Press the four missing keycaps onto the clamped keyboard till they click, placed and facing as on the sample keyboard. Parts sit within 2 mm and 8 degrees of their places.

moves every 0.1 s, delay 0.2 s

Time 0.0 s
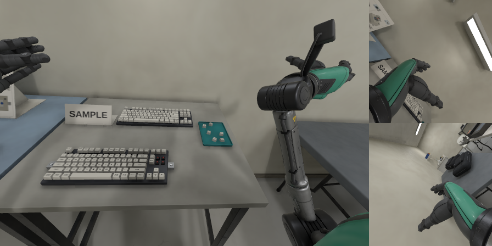C535 R587515350531488594595500469096t515488623i521606624m504606625r487607622l472604602e580593281 L428518329573484567568506427096t515512623i521394624m504394625r487393622l472396602e416595227

hold
Rm500498500
Ri498500500m500481499r500489501l500498501
Ri496500500m500456485r500458494l502476507
Ri495500500m502446462r502437467l506446496
Rm502461457r503451448l507440468
Ri498500500m502484470l505463455
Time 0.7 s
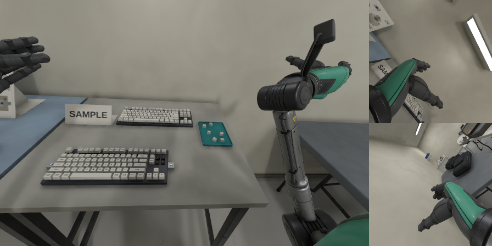C535 R587515350531488594595500469085t515488623i518605624m504571616r487575619l473588608e580593281 L428518329573484567568506427096t515512623i521394624m504394625r487393622l472396602e416595227

Rl501490466
Rm500499494
Rm500500496r500500498l500502495
R498500501m500500497r500501496l501501497
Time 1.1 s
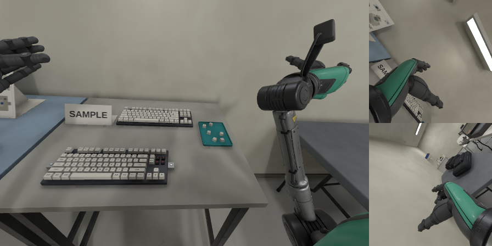C535 R587515350531488594595500469072t515488623i515605624m506544578r490539571l479538564e580593281 L428518329573484567568506427096t515512623i521394624m504394625r487393622l472396602e416595227

R492500507498497499500r500501496
R482500517494493496500r500500498l500500499e500495508
R468501527490488493500r500500499e501490513
R455503535486484490500e501486517
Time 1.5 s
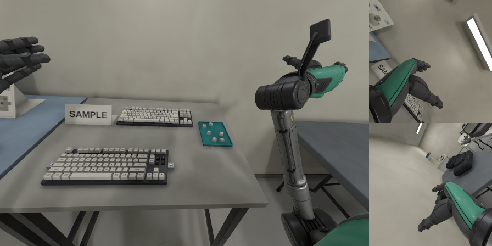C535 R584515352528489595596498472072t515488623i515606624m506544574r490540567l479539560e580593282 L428518329573484567568506427096t515512623i521394624m504394625r487393622l472396602e416595227

R442506541483480487500e500482521
R432511543479478483500e500478524
R426517541477477478500e501475525
R426523538475476474500e503471524
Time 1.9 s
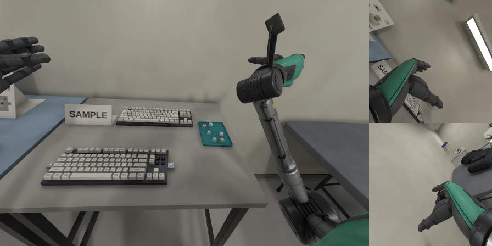C535 R564517367505507600598480497072t515488623i515606624m506544574r490540566l479539560e580587289 L428518329573484567568506427096t515512623i521394624m504394625r487393622l472396602e416595227

R430531534474477471500e505468522
R440538529473479470500e506465520
R454544524472481469500e508465517
R471547520472484469500e510465514
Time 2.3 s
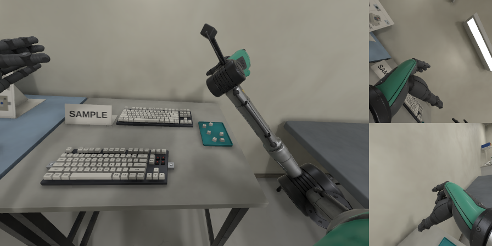C535 R533529382485544588580453537072t515488623i515606624m506544574r490540566l479539560e580576299 L428518329573483567568506427096t515512623i521394624m504394625r487393622l472396602e416595227

R487548517473487471500e511466511
R502546515474491474500e511468507
R513541512476493478500e511471504
R520534508479495482500e511474502
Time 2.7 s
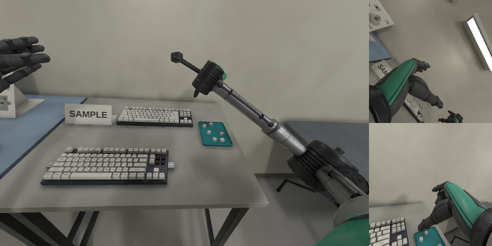C535 R523549389495578562548447570072t515488623i515606624m506544574r490540566l479539560e583562305 L428518329573484567568506427096t515512623i521394624m504394625r487393622l472396602e416595227

R523528505482497486500e510479501
R522521504485499489500e507484500
R517514503489500493500e504488500
R511508501494500496500
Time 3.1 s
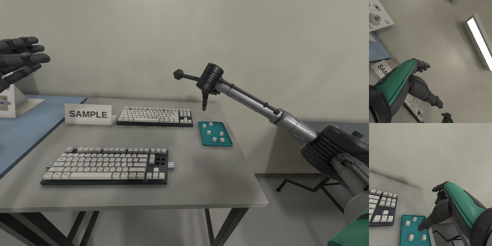C535 R532563392513592538532460586072t515488623i515606624m506544574r490540566l479539560e587551306 L428518329573484567568506427096t515512623i521394624m504394625r487393622l472396602e416595227

hold
hold
hold
hold
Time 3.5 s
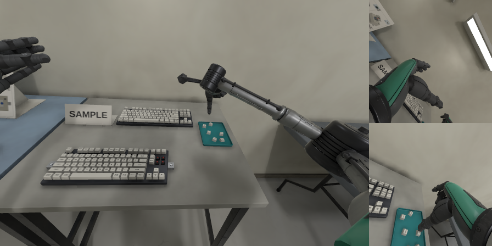C535 R535567392518593531529465589072t515488623i515606624m506544574r490540566l479539560e588548306 L428518329573484567568506427096t515512623i521394624m504394625r487393622l472396602e416595227

R499503505t500502501i500498501
R499508512t500507502i500493502
R497515522t500512501i500488501
R496520529t500512500i500489500
R496524533t500509499i500492498
R496525533t500506496i499491489
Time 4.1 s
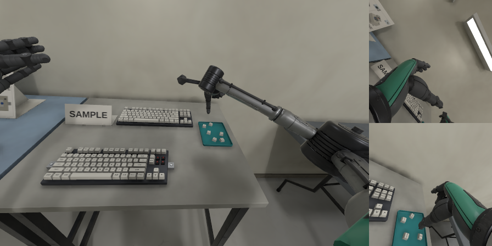C535 R535570397518593531530465589061t515495625i515597626m506544574r490540566l479539560e585550308 L428518329573484567568506427096t515512623i521394624m504394625r487393622l472396602e416595227

R496526532t500507491i500488482
R496526530t501511484i501490485
R497525526i502491493e478503506
R498523521t501510491i502490499
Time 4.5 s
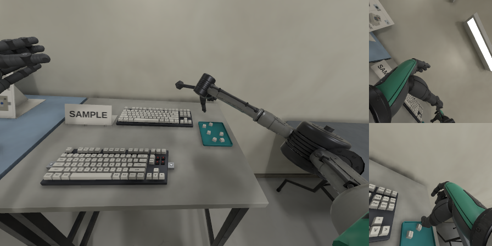C535 R533580410518594530530466589040t515507621i515581615m506544574r490540566l479539560e576553311 L428518329573484567568506427096t515512623i521394624m504394625r487393622l472396602e416595227

R499518513t501511497i502488500
R499512506t501510499i500495500
R500505501t501509500i500496500
R500502500t501506500
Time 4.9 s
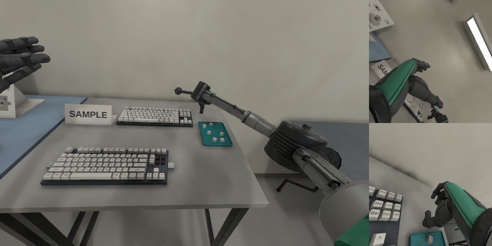C535 R532590419518594530530466589021t517520607i518568608m506544574r490540566l479539560e568554313 L428518329573484567568506427096t515512623i521394624m504394625r487393622l472396602e416595227

Rt499498499i501494498m500500499r500500499l500500499
Rt499496500i500499500m501500500r499500500l501500500
R500499499t500502500m500500501r499500500
R504497496t501507498i501495498m500500499r500500499l500500499
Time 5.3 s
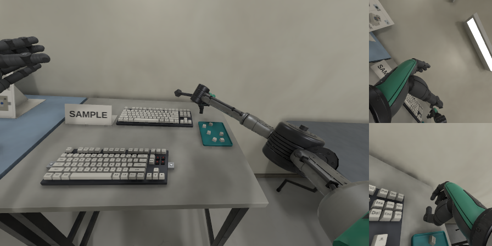C535 R532592419518593531530465589010t518528607i518563608m506544574r490540566l479539560e567555313 L428518329573484567568506427096t515512623i521394624m504394625r487393622l472396602e416595227

R509495492499499500500t500501499i500501500m499500500r501500500l500499500
R518495485t500501500l500500501
R527496478499499501500i499503501m500500501r500500501l500500501
R534499472498498501500
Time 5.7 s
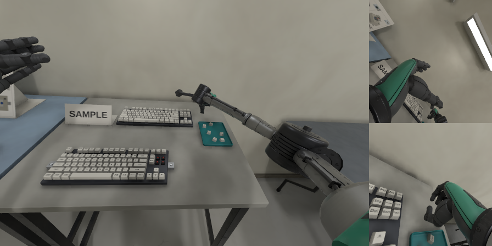C535 R534591418518594531529465589007t518531605i518561607m506543573r490540565l479539559e570555312 L428518329573483567568506427096t515512623i521394624m504394625r487393622l472396602e416595227

R537499469497498502500
R539501467497498502500e549489474
R541503466497498502500e548485470
R538507468497497502500
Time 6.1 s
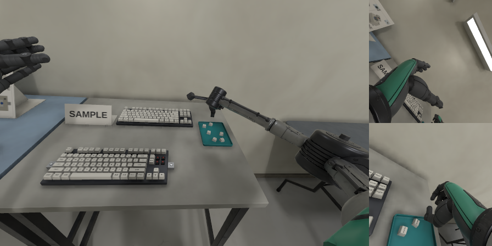C535 R546590408516594530527467590008t517530606i518564608m506543574r490540566l478539560e588555305 L428518329573484567568506427096t515512623i521394624m504394625r487393622l472396602e416595227

R532508472497498502500
R521510481498499501500
R512509490498499501500
R505506497
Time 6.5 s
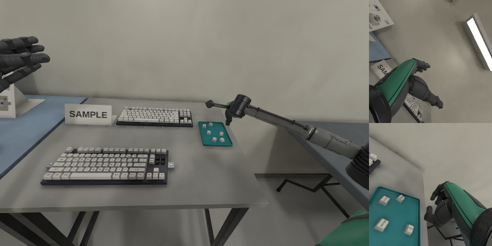C535 R561592395513595528525470592008t517530606i518564608m506543574r490540566l478539560e605549293 L428518329573484567568506427096t515512623i521394624m504394625r487393622l472396602e416595227

hold
hold
hold
hold
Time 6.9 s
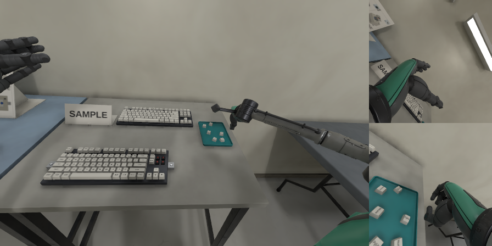C535 R564595393511596526525472593008t517530606i518564608m506543574r490540566l478539560e607547291 L428518329573484567568506427096t515512623i521394624m504394625r487393622l472396602e416595227

hold
R484498487491499503500
R469499475483499507500
R467504474480499508500
R476512481482499507500
R487510490489499505500
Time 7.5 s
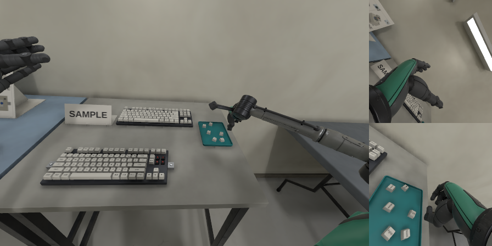C535 R558594387507599515525483595008t517531606i518564608m506543574r490540566l478539560e606548292 L428518329573484567568506427096t515512623i521394624m504394625r487393622l472396602e416595227

hold
R500500499
L500499499
R500501500
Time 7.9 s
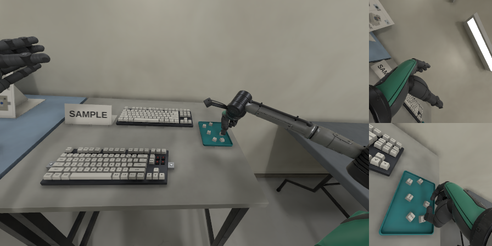C535 R551598382500600499524501597008t517531606i518564608m506543574r490540566l478539560e604549294 L428518329573484567568506427096t515512623i521394624m504394625r487393622l472396602e416595227

R500505503
R501510504499501500500
R501511503
R500509501
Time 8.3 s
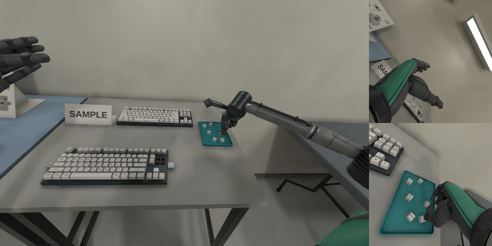C535 R551599382500600499524501597008t517531606i518564608m506543574r490540566l478539560e603549294 L428518329573483567568506427096t515512623i521394624m504394625r487393622l472396602e416595227

R499505500
R500503500
R500501500
hold
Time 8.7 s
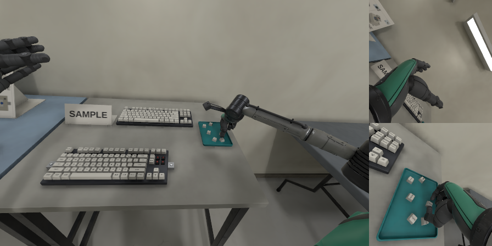C535 R552603383500600498525502597008t517531606i518564608m506543574r490540566l478539560e602551295 L428518329573484567568506427096t515512623i521394624m504394625r487393622l472396602e416595227

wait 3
R500499500
hold
hold
Rt500505500i500495500
hold
Ri501495500
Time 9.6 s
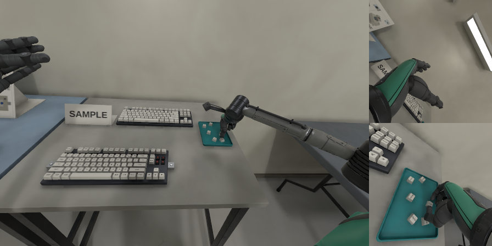C535 R552603383500600498525502597008t517531606i518564608m506543574r490540566l478539560e602551295 L428518329573484567568506427096t515512623i521394624m504394625r487393622l472396602e416595227

Ri501495500
Rt500499499i500498499r500500499l501500499
R500500499t500501498i500496498m500500497r500500497l501500497
hold
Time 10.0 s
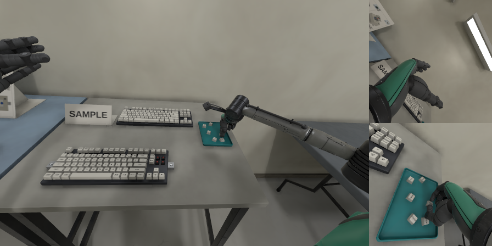C535 R552603383499600498525502597002t517534607i518559609m506543574r490540566l478539560e602551295 L428518329573484567568506427096t515512623i521394624m504394625r487393622l472396602e416595227

Rt501504498i501496498m500500497r500500497l501500497
Rm500500497r500500497l500500497
Rt501504498m500500497r500500497
Rm500500497r500500497l500500498
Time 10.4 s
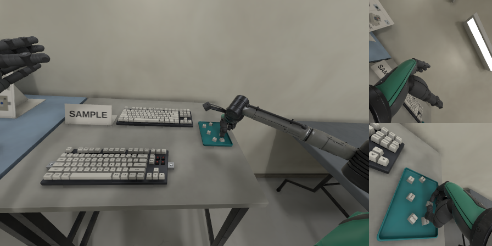C535 R552603383500600498525502597003t517533606i518558608m506544571r490540563l479539557e603551295 L428518329573484567568506427096t515512623i521394624m504394625r487393622l472396602e416595227

R499495499
R497487498t500504498m500500497r500501498l500501498
R489477492501498500500
R477471482501496500500e500491502
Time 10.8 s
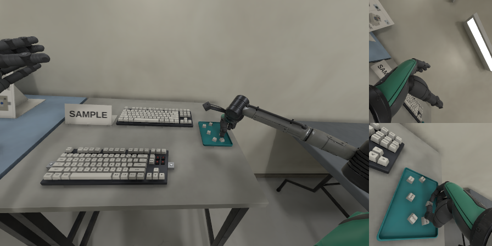C535 R551602383500600498525502597003t518533606i519558608m506544568r490540560l479539554e603551295 L428518329573484567568506427096t515512623i521394624m504394625r487393622l472396602e416595227

R466472473500495499500m500501499r499501499l500501499
R461477468500495499500
R458484466500495500500
R456489466500495500500
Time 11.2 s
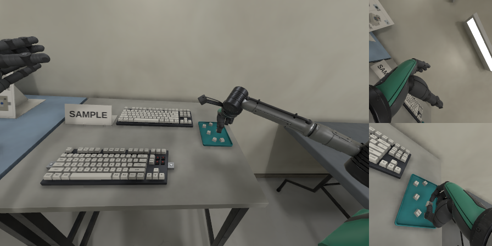C535 R543592377500600500521500598003t518533606i519558608m506544565r490541558l478540553e603548296 L428518329573483567568506427096t515512623i521394624m504394625r487393622l472396602e416595227

R455493465499494500500
R455496465499493500500
R456498465500493500500e480506513
R456500465500493500500e477506514
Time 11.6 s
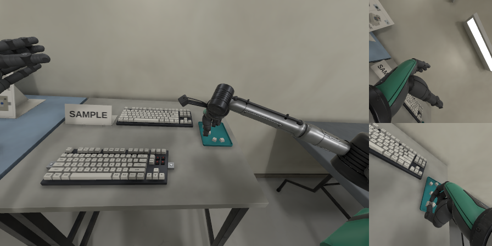C535 R525587362500600500513500599003t518533606i519558608m506545565r490541558l478541552e598550299 L428518329573484567568506427096t515512623i521394624m504394625r487393622l472396602e416595227

R456502465500493500500e473508515
R456505465500493500500e471512514
R459508468500494500500e470512512
R464511472500494501500e473512509
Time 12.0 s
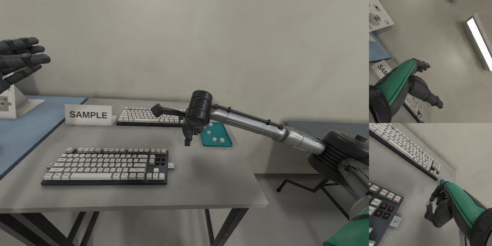C535 R507587348500600500503500600003t518533606i519558608m506545565r490541558l478541552e589553305 L428518329573484567568506427096t515512623i521394624m504394625r487393622l472396602e416595227

R473514478499495500500e479510506
R484513487499497500500
R493508495
R498504498
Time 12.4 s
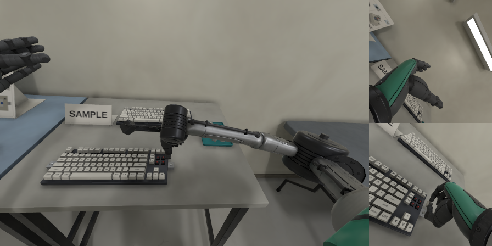C535 R492591336500600500495500600003t518533606i519558608m506545565r490541558l478541552e578558309 L428518329573484567568506427096t515512623i521394624m504394625r487393622l472396602e416595227

R500501499
hold
hold
R499502500
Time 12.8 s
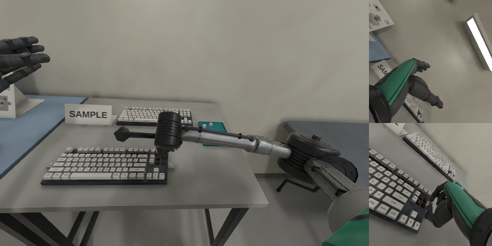C535 R490594335500600500494500600003t518533606i519558608m506545565r490541558l478541552e576559309 L428518329573484567568506427096t515512623i521394624m504394625r487393622l472396602e416595227

R498505500
R496507499501501500500
R496506499
R498507499
R500508500
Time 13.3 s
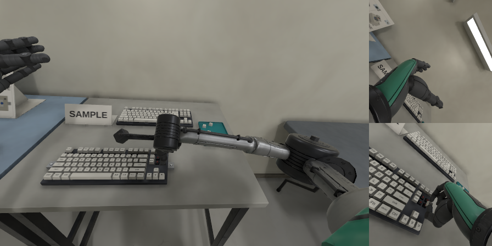C535 R489596335500600500495500600003t518533606i519558608m506545565r490541558l478541552e575560309 L428518329573484567568506427096t515512623i521394624m504394625r487393622l472396602e416595227

R500506500
R500503500
hold
hold
